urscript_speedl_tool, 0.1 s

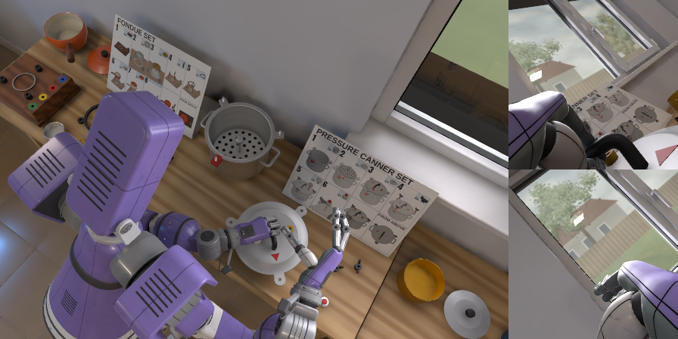R 162 823 283, -26 7 96, 92 -27 27, 96, tips 15 -12 123, 21 106 124, 4 106 125, -13 107 122. L 125 1207 384, 65 70 30, -68 71 -18, 0, tips 15 -38 123, 21 -47 124, 5 -46 121, -12 -53 120. Base. Camera 1335, 4 90 44, 100 -5 0

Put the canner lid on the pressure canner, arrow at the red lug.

speedl(in_tool([0.000, 0.000, 0.000, 0.00, 0.00, 0.00]), a=5) # right
rq_move(0) # right
set_thumb([0.000, 0.000, 0.000]) # right
set_index([0.000, 0.000, 0.000]) # right
set_middle([0.000, 0.000, 0.000]) # right
set_ring([0.000, 0.000, 0.000]) # right
speedl(in_tool([-0.055, -0.137, -0.137, -0.02, 0.06, 0.06]), a=5) # left
rq_move(255) # left
set_thumb([-0.014, 0.002, -0.007]) # left
set_index([0.000, 0.000, 0.000]) # left
set_middle([0.000, 0.000, 0.000]) # left
set_ring([0.000, 0.000, 0.000]) # left
set_base([0.000, 0.000, 0.00])
